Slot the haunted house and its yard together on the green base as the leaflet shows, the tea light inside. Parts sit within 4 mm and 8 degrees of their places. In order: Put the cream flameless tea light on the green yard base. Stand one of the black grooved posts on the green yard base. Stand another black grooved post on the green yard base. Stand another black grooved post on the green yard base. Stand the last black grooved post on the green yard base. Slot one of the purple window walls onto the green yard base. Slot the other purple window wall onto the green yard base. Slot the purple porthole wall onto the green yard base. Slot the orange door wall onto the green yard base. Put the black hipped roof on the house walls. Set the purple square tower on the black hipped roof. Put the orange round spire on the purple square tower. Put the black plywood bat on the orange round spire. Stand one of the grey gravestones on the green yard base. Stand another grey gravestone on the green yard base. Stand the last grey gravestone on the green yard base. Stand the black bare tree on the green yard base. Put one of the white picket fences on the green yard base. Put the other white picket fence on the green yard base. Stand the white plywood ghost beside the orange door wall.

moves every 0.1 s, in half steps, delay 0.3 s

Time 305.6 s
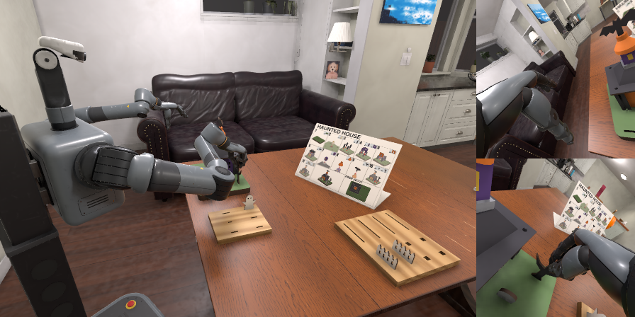C525 R500638528509600504593490535000t517539623i524555625m506554624r486543556e484603427 L419599584523594526437535431096t517513622i529394623m506393625r482393621e306583534

Rt500499500i500501500m500501500 L436500505500478500500
Rt500499500i500502500m500502500 L424498507500478500500
Rt500499500i500502500m500502500 L420500506500478500500
R500492498t500495500i501506500m500506500r500499502 L416500506500478502500e448478456
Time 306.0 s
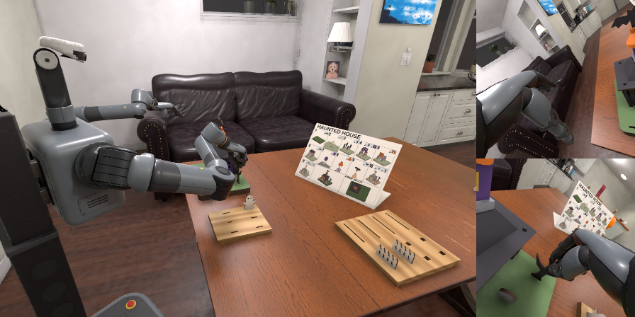C525 R500637528509600504593490535002t516537623i524556625m506555624r486543556e484603427 L412599585520594528446535424096t517513622i529394623m506393625r482393621e302581532

R500482498t500490500i501510500m500510500r500499505 L410500506500478502500e454530458
R500468500i501508500m500508500r500499505 L399500510498476500500
R498446502r500499505 L391498513500476500500
R503440488r500499505 L385500513500474502500
